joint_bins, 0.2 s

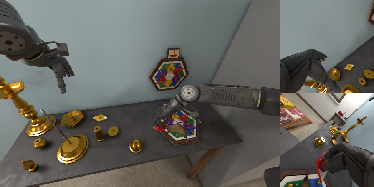R joints 98 67 -112 114 117 -48 -54, 429 -203 88, 0 1 -100, 8 100 1, 6, tips 13 30 104, 20 48 105, 5 49 105, -8 35 51, -18 34 46. L joints 140 43 -116 112 93 -71 66, 503 139 343, 0 0 -100, -100 1 0, 81, tips 13 10 103, 18 -89 104, 3 -90 105, -11 -90 102, -24 -88 86. Torso joints 625. Base. Camera 142 -26 555, 74 -18 -65, -23 -97 0

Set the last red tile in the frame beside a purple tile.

128 132 120 109 142 114 88 0 128 128 128 128 128 128 128 128 128 128 128 128 128 128 128 128 128 128 127 129 128 127 255 128 128 128 128 128 128 128 128 128 128 128 128 128 128 128 127 128 128 128
